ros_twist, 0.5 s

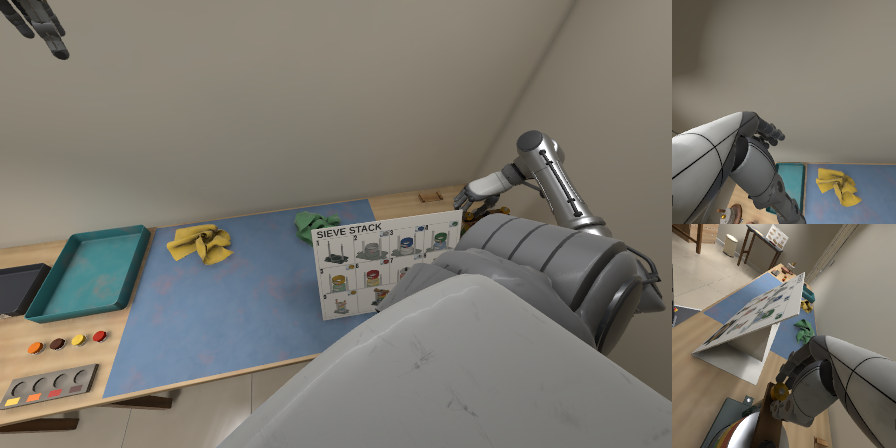R 191 -710 184, 0 -1 -100, 67 74 0, 24, tips 15 29 134, 25 70 135, 6 70 135, -12 69 132. L 692 -62 670, 0 0 -100, -100 0 0, 104, tips 9 10 133, 25 -112 135, 6 -113 135, -11 -113 131. Base. Head -43 52. Camera 108 -56 782, 45 -42 -79, -69 -73 0

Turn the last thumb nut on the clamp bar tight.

right_twist: {linear: {x: -0.003, y: 0.000, z: 0.000}, angular: {x: 0.00, y: 0.00, z: -1.10}}
right_gripper: {position: 0.006}
right_thumb: {thumb_x: 0.004, thumb_y: 0.039, thumb_z: -0.010}
right_index: {index_x: -0.002, index_y: -0.012, index_z: -0.004}
right_middle: {middle_x: 0.001, middle_y: -0.004, middle_z: -0.002}
right_ring: {ring_x: 0.000, ring_y: -0.002, ring_z: 0.000}
left_twist: {linear: {x: -0.001, y: 0.000, z: 0.001}, angular: {x: 0.00, y: 0.00, z: 0.00}}
left_gripper: {position: 0.104}
left_thumb: {thumb_x: 0.000, thumb_y: 0.000, thumb_z: 0.000}
left_index: {index_x: 0.000, index_y: 0.000, index_z: 0.000}
left_middle: {middle_x: 0.000, middle_y: 0.000, middle_z: 0.000}
left_ring: {ring_x: 0.000, ring_y: 0.000, ring_z: 0.000}
cmd_vel: {linear: {x: 0.000, y: 0.000}, angular: {z: -0.002}}
head: {pan: 0.00, tilt: 0.00}
